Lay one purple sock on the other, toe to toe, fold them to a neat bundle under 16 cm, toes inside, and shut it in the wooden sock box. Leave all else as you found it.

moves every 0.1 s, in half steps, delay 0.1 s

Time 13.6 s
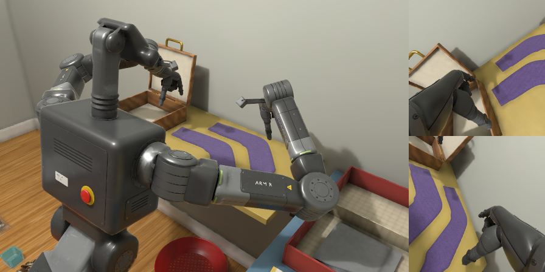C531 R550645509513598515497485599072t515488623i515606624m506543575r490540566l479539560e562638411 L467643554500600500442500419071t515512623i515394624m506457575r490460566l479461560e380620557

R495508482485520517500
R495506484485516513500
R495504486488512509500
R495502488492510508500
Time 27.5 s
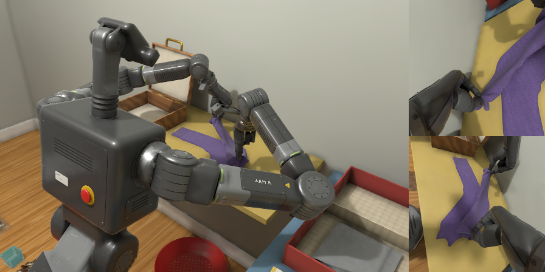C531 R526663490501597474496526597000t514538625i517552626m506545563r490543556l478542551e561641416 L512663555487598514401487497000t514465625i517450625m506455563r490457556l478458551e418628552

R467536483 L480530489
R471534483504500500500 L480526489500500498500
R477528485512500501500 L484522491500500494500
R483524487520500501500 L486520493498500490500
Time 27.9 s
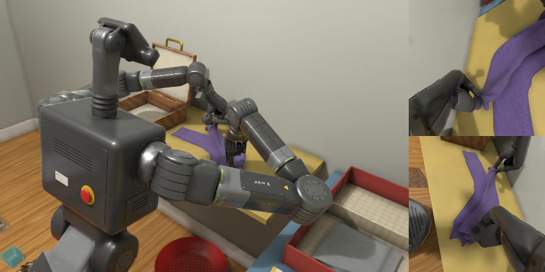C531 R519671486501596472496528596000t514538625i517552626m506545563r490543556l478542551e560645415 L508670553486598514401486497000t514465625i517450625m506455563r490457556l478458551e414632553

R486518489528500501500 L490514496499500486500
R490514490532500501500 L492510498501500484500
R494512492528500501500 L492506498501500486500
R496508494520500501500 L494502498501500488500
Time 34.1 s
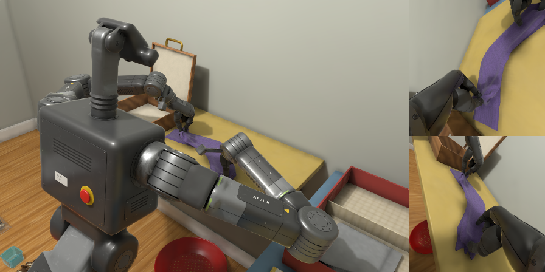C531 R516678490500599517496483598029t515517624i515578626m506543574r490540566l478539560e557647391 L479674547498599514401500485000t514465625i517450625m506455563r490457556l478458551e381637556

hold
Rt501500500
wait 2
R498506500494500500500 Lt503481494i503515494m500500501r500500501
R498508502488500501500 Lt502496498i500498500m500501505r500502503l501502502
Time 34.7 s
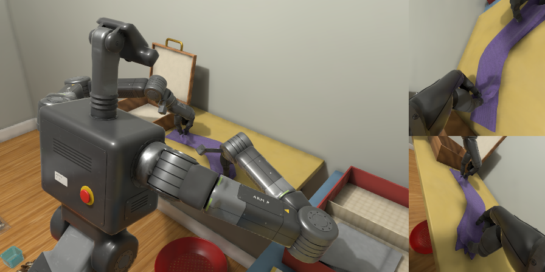C531 R516678490500599517496483598029t515516624i515578626m506543574r490540566l478539560e557647391 L479677547498599514401500485000t514465625i517450625m506455563r490457556l478458551e381639555

R498508504482500501500t501499501 Lt501513499i498480501m500499507r500501505l500501504
R496510504480500499500 L500498500t501520499i499479500m500501509r500501505l500502505
R496510502482500499500 Lt501521500i499475499m500501507r500501504
R496510500488500499500 Lt500510500i499486499m500501504r500500502l500500502
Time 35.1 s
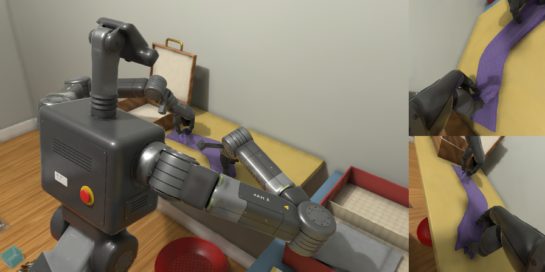C531 R516679490500600506496494600029t515517624i515577626m506543574r490540566l478539560e558649398 L479677547498599514401500485013t515474624i516436626m506455570r490459561l478460555e381639555

R498508498494500500500 Li500494500r500500502l501500502
Li500499500r500500502
Lr500500502l500500502
Rt502499500 Lr500500502l500500502
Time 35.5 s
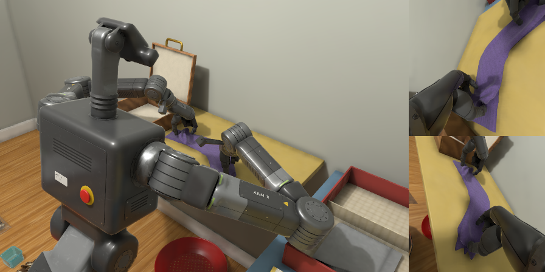C531 R516679490500600501496499600029t515517624i515578626m506543574r490540566l478539560e558649401 L479677547498599514401500485029t515484624i515422625m506457574r490459564l478461558e381639555

hold
Rt501504500i501494500 Lr500501501
R498506500498500500500i500494500
Ri500494500
Rt500505500i500493500
R498506500i500493500
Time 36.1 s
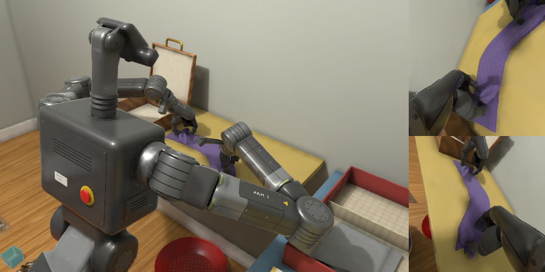C531 R516679491500600500496500600026t515518624i515574626m506543574r490540566l478539560e558650402 L479677547498599514401500485029t515484624i515422625m506457574r490460566l478461560e381639555

R498506498t500505500i500492500
R498506498t500505500i500492499
Rt501505500i501491499
Rt501506500i501492500
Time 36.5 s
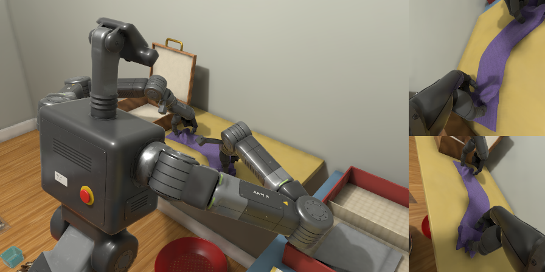C531 R516679491500600500496500600020t514520625i515567626m506543574r490540566l478539560e558650402 L479677547498599514401500485029t515484624i515422625m506457574r490460566l478461560e381639555

R498506500t501506500i501494500
Rt501507500i501494500
R498506500t500507499i501492499
Rt501508499
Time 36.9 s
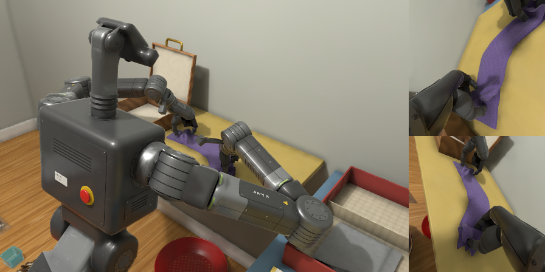C531 R516679491500600500496500600013t515523625i516560626m506543574r490540566l478539560e558650403 L479677547498599514401500485029t515484624i515422625m506457574r490460566l478461560e381639555

R500506500i501493499
Rt501506500i501494500
R498506500t500501500i501494499
Ri501494499
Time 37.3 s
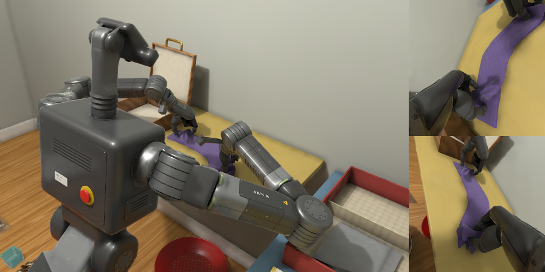C531 R516679491500600500496500600006t515528625i516554626m506543574r490540566l478539560e558650403 L479677547498599514401500485029t515484624i515422625m506457574r490460566l478461560e381639555

Ri501494498
Rt500504499i500496499
R498506498t501512497i501492497m500500499r500500499l500500499
Rt502519495i503486494m500500497r500500497l501500497
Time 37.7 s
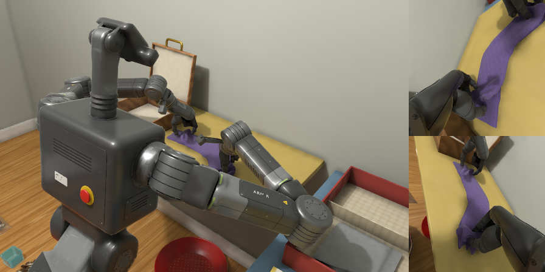C531 R516679492500600500496500600006t515527625i517551625m506543574r490540566l478539560e558650403 L479677547498599514401500485029t515484624i515422625m506457574r490460566l478461560e381639555

Rt503523493i504481491
Rt502520494m500500497r500500497l501501497
R498504498m500500497r500500497l501501497
Rm500500497r500500497
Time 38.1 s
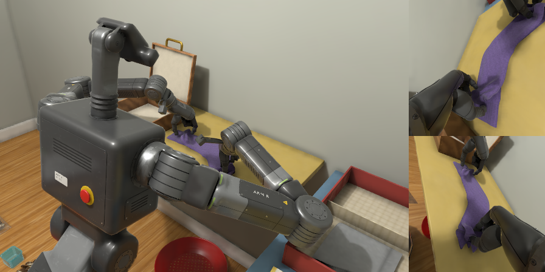C531 R516679492500600500496500600000t514532624i517548624m506544571r490540563l479539556e558650403 L479677547498599514401500485029t515484624i515422625m506457574r490460566l478461560e381639555

Ri503483492m500500497r500500497l500500498
Rt503520494m500500497r500500497l500500498
Ri503482492m500500497l500500498
Rm500500497r500501498l500501498
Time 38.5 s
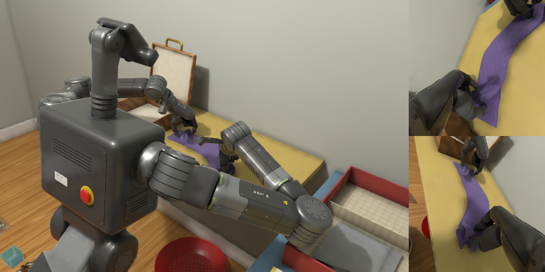C531 R516679492500600500496500600000t514532624i518549625m506544567r490540559l479540553e558650403 L479677547498599514401500485029t515484624i515422625m506457574r490460566l478461560e381639555

R500500500i503481491m500500497r500501498 L498494498t500503500i500497500
R498484510498492500500t503522493i503480490m500501498l500501499 L496476500500502500500t500504500i500496500
R497462520496484500500r500501499l500501499 L492454502500506500500
R493440530494478500500m500501499 L488436505500510500500
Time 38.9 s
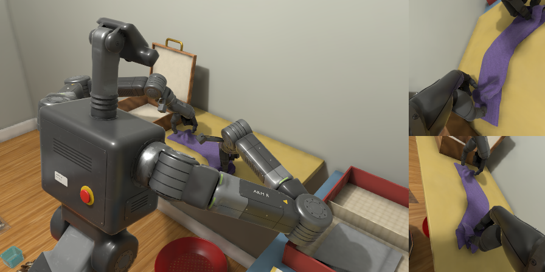C531 R516677493500600499493501600000t513532624i517548625m506544563r490541557l479541552e559650404 L479674547498599514401500486033t515487624i515419625m506457574r490460566l478461560e381639555

R490430538492476500500r499501499 L480428509502512502500
R486430549490472498500r499501499 L465428519502516502500
R481434561488470495500r499501499 L449432528502520502500e454462496
R477440573484468493500r500501499 L434440537500526504500
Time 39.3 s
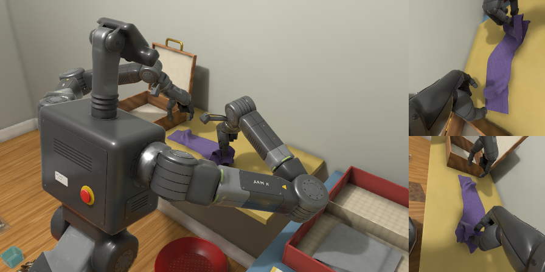C531 R514665501502600493476507597000t514533624i517549625m506545563r490542556l478541551e560646419 L474661550498599515400499495035t515488624i515419625m506457574r490460566l478461560e378632556

R473446579482468493500 L424446543502530504500
R469458579482466491500 L420452545502530504500
R465468577482466491500 L418456545502530504500
R461484572484466489500 L422462541502530504500
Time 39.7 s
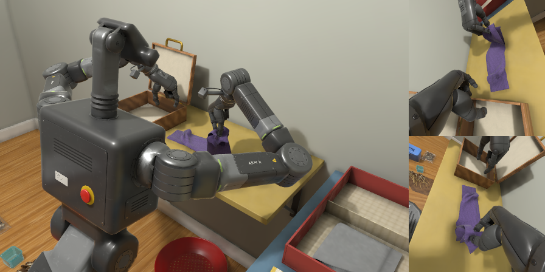C531 R509655516509598482455520587000t514533624i517549625m506545563r490543556l478541551e555639444 L459650559499599516401497515035t515488624i515419625m506457574r490460566l478461560e365627553

R455498566484466489500 L428470539502528504500
R449516558486466489500 L434478535502526504500
R446528552489466487500e441482572 L439484533502526504500
R444538546490466490500e445476560 L447488528502524502500
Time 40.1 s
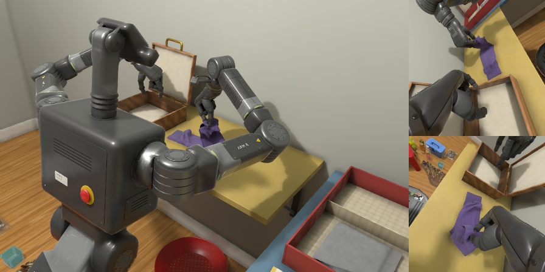C531 R500656529522594475438533571000t514532624i517549625m506545563r490543556l478541551e543633463 L445645567501598518406495533035t515488624i515419625m506457574r490460566l478461560e356626550

R446542540492470492500e448480552 L453490524502522502500
R452546534494476494500e450496544 L465492517502518504500
R459548528496480496500 L475492513502516504500
R465546521498484498500 L486492507502512502500
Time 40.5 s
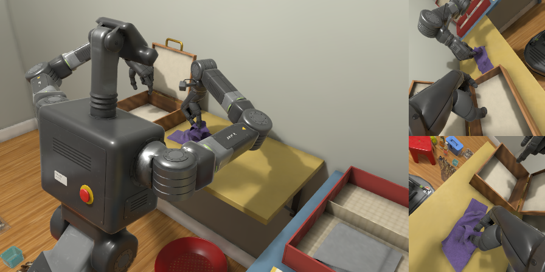C531 R490665538532591474428541556000t515532624i517549625m506545563r490543556l478541551e533629474 L436644572502598519412493547035t515488624i515419625m506457574r490460566l478461560e353626548

R467544517500488498500 L492492504500510502500
R471540515502492500500 L494494500500508502500
R476536511502494500500 L496494498500508502500
R486522505 L498496498
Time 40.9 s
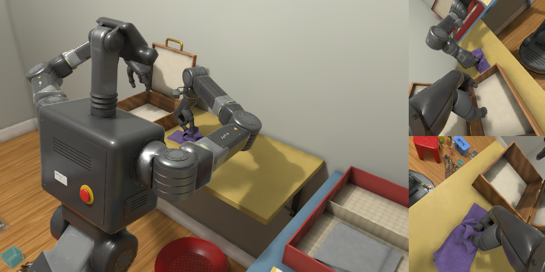C531 R483674542535591476424542550000t515532624i517549625m506545563r490543556l478541551e526633478 L434643573502598519415492553035t515488624i515419625m506457574r490460566l478461560e353625548

hold
R500500498
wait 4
L504498496
R502498496
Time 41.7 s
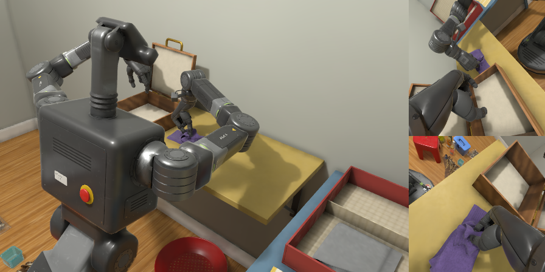C531 R482676542535591477424542549000t515532624i517549625m506545563r490543556l478541551e524635479 L434643573502598519416492554035t515488624i515419625m506457574r490460566l478461560e354625549

hold
L500496496
hold
hold
R498494498t502519493i503483492m500500501r500500501
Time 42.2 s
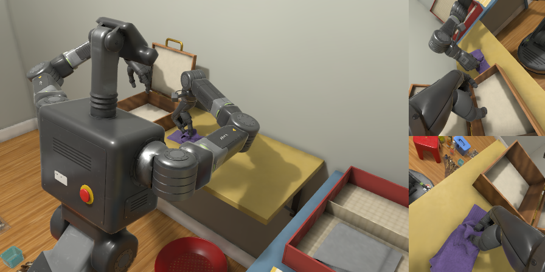C531 R482676542535591477424542549000t515532624i517549625m506545563r490543556l478541551e525635479 L435642573502598519416492554035t515488624i515419625m506457574r490460566l478461560e354625549

R496492500t501506498i500501499m500499505r500500503l501499503
R494490502t500491500i498520502m500499509r500498508l501498507
R494492502t500485500i498525501m500501508r500498505
R494490502t500482500i498523499m500501504r500499503l500499503
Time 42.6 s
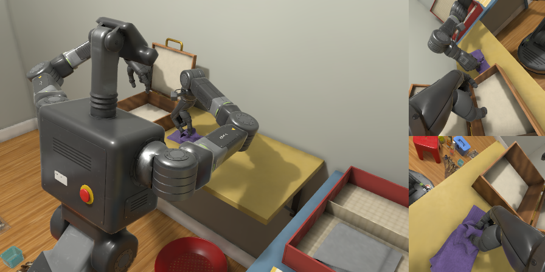C531 R482675543535591477424542549007t515530624i516559626m506544569r490541561l479540556e524634479 L435642573502598519416492554035t515488624i515419625m506457574r490460566l478461560e354625549

R496486500500500502500t500490500i499513499m500500502r500500502l500500502
R502472496506500508500t500497500l500500502
R508460492509500514500i500501500m500499502r500500502
R523454485515502521500r500500502
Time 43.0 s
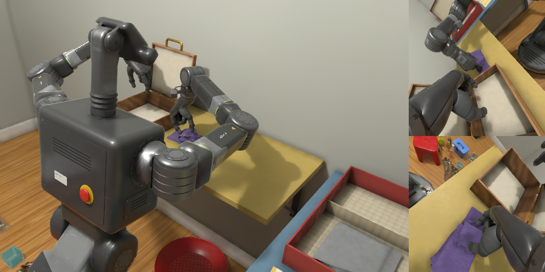C531 R481671543532592479422538550029t515516624i515577625m506544573r490541564l479539559e524634479 L435643573502598518416492554035t515488624i515419625m506457574r490460566l478461560e354625549

R535456477519506525500
R553468466521514525500
R566484457521518525500e580532417
R576498451521522525500
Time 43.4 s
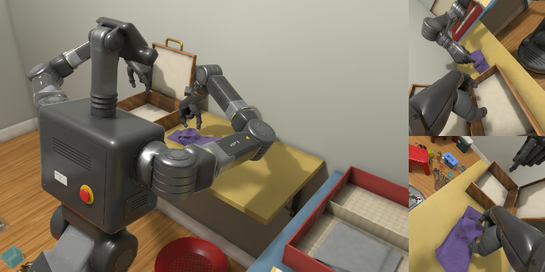C531 R488664539516598490421519558028t515517624i515576625m506544574r490541566l479539559e535636470 L435642573502598518416492554035t515488624i515419625m506457574r490460566l478461560e354625549

R578504451519524523500
R576506451519524523500
R570506453517522521500
R558506460515518517500
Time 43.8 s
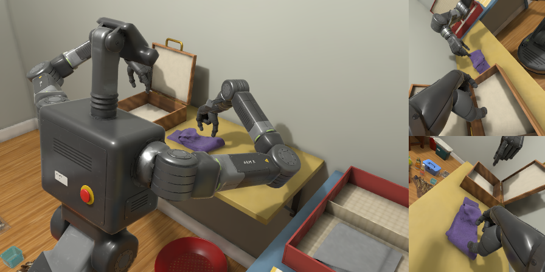C531 R503665530499600503430497572028t515517624i515576625m506544574r490541566l479539559e550645450 L435642573502598519416492554035t515488624i515419625m506457574r490460566l478461560e354625549

R543504472509514512500
R523502485506508508500
R508500494
hold
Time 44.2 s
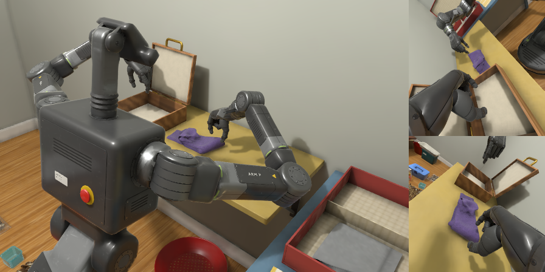C531 R510666526492599510437487577028t515517624i515576625m506544574r490541566l479539559e554650437 L435642573502598519416492554035t515488624i515419625m506457574r490460566l478461560e354625549

hold
R498506500
R494522502
R492538504500500498500
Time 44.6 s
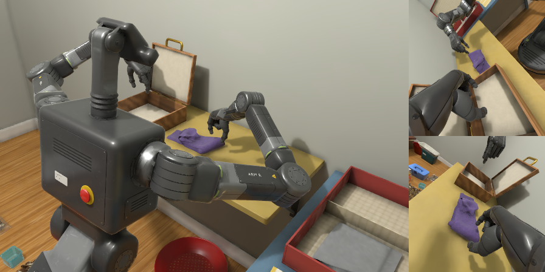C531 R510667526492599509437488577028t515517624i515576625m506544574r490541566l479539559e554650436 L435642573502598519416492554035t515488624i515419625m506457574r490460566l478461560e354625549

R490544506
R490542508
R490540506
R494530504
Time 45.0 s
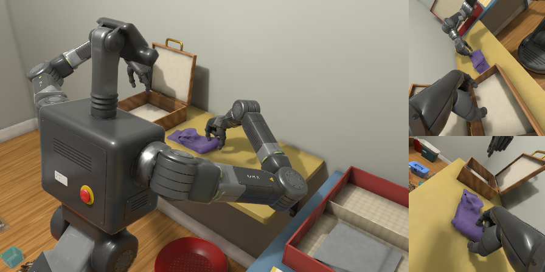C531 R508676528493599509437488577028t515517624i515576625m506544574r490541566l479539559e553654437 L435642573502598518416492554035t515488624i515419625m506457574r490460566l478461560e354625549

R496518500
R498508500
Rt500501500
hold
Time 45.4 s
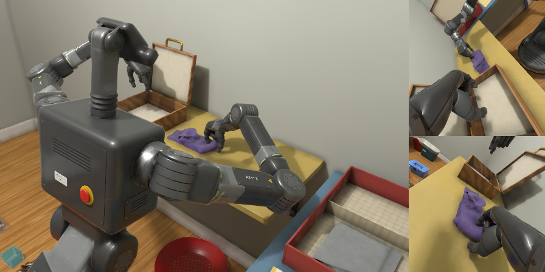C531 R507679528493599509437488577029t515516624i515576625m506544574r490541566l479539559e552656437 L435642573502598519416492554035t515488624i515419625m506457574r490460566l478461560e354625549

R500506498i500500501
Rt500502500
hold
Rt500503500i500501500
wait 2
R500504498t500504500i500497500 L500498498
R498504500t500505500i500495500
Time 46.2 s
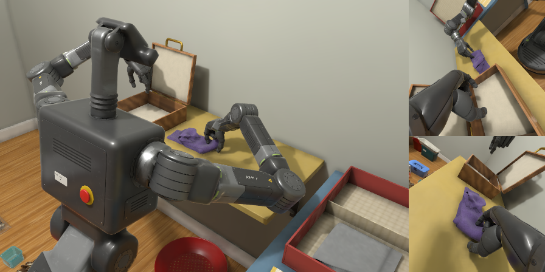C531 R507679528493599509437488577028t515516624i515576626m506544574r490541566l479539559e552656437 L435642573502598519416492554035t515488624i515419625m506457574r490460566l478461560e354626549

Ri500495500
Rt500505500i500494500
Rt500505500i500494500
Ri500493500
